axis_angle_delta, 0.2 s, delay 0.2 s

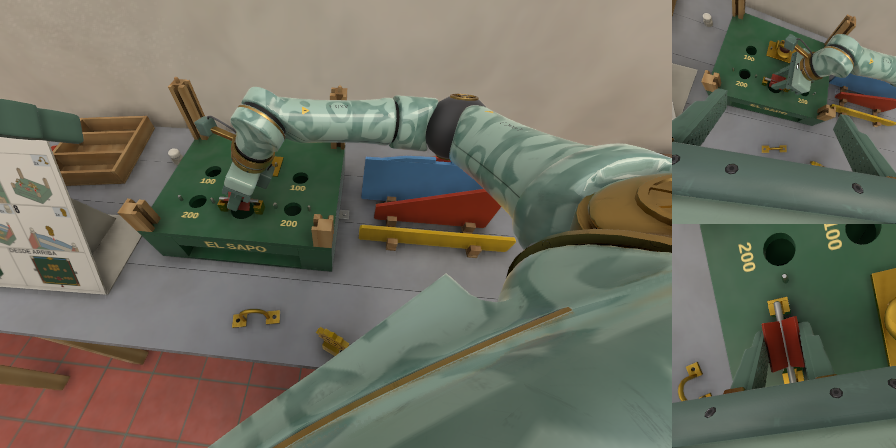R 526 -83 146, 31 35 -88, 76 -65 1, 31. L 393 71 446, 51 -53 -68, -63 -76 12, 110. Base. Head -34 54. Camera 104 -41 571, 48 -33 -81, -57 -82 0

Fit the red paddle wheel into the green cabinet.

right position: 0.1 0.0 -1.1; gripper: 2.1
left position: 0.0 0.0 0.0
base: 0.0 0.0 0.0
head: 0.1 0.0
